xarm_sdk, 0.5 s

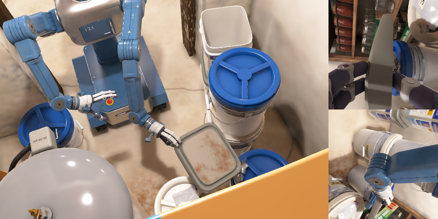R 518 -70 693, 9 79 -60, -26 60 76, 126, tips 0 -75 146, 12 74 147, -12 74 147. L 753 168 549, 82 52 -23, -13 -21 -97, 24, tips 0 16 142, 12 -25 148, -12 -25 148. Camera 1345 49 2024, -47 8 -88, 33 94 -9
right.set_servo_cartesian([518.3, -69.9, 693.0, 128.4, 14.7, -174.8])
right.set_gripper_position(850)
right.move_thumb(0.0, -74.9, 145.6)
right.move_index(11.5, 73.7, 146.7)
right.move_middle(-11.5, 73.7, 146.7)
left.set_servo_cartesian([752.9, 167.6, 548.8, -103.2, -6.0, -56.1])
left.set_gripper_position(162)
left.move_thumb(0.0, 16.2, 142.2)
left.move_index(11.5, -25.3, 148.0)
left.move_middle(-11.5, -24.6, 147.9)

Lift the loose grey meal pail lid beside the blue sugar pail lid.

right.set_servo_cartesian([518.1, -69.9, 693.2, 128.4, 14.7, -174.7])
right.move_index(11.5, 73.6, 146.8)
right.move_middle(-11.5, 73.6, 146.8)
left.set_servo_cartesian([770.0, 162.6, 557.0, -98.1, -5.6, -61.7])
left.set_gripper_position(3)
left.move_thumb(0.0, -10.0, 129.5)
left.move_index(11.5, 3.6, 136.3)
left.move_middle(-11.5, 4.2, 135.9)
